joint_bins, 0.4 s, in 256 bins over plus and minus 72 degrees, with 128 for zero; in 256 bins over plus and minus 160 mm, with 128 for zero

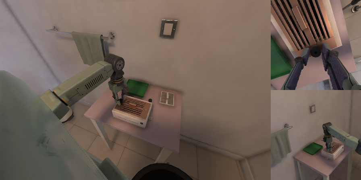R joints -112 98 79 111 78 97 96, 482 373 102, 0 0 -100, -99 12 0, 33. Torso joints 581. Base. Camera 221 51 556, 58 45 -68, 62 -79 0

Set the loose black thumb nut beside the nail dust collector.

129 123 124 128 132 134 216 69 128 128 128 128
